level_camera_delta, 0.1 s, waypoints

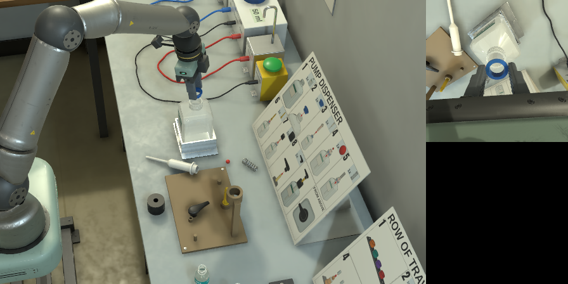R -10 1333 1342, 13 99 -4, 29 0 96, 35. Base. Camera 1529, 2 75 66, 100 -3 0

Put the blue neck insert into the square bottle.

R500521499502500502465 B500500500
